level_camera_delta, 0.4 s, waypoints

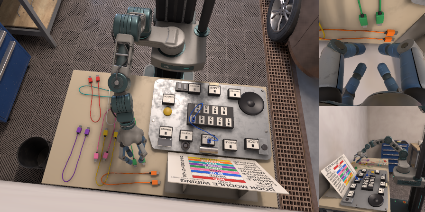R -94 955 154, 14 77 -63, 74 -50 -45, 42, tips 0 -30 158, 31 0 157, 0 31 158, -30 0 158. Base. Camera 1074, 1 93 38, 100 -1 0

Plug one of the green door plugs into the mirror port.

R487560490501489508501t500499500i499500500m500500500r501500500 B500500500
